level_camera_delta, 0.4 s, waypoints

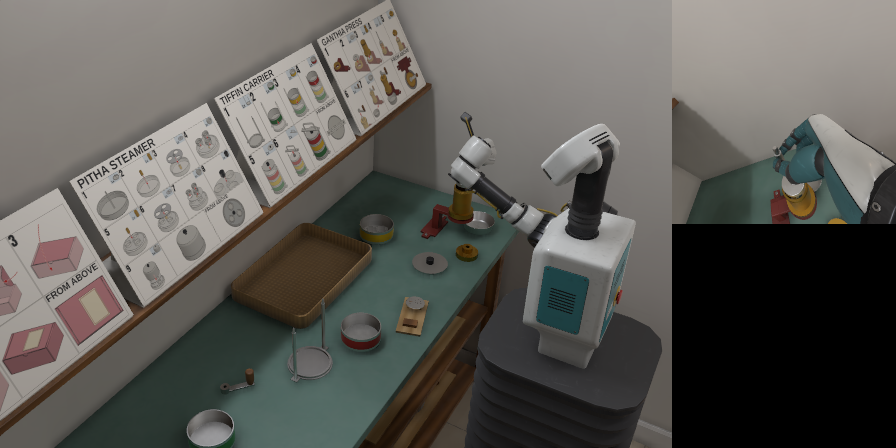R 402 1142 2036, -37 63 68, 88 0 47, 0, tips 16 38 125, 16 59 125, 6 45 63, -10 43 56, -22 42 51. Base. Camera 1457, 0 57 82, 100 0 0

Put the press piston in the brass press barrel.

R500507500t503517494i502484494m500499500r500500500l501500500 B500500500
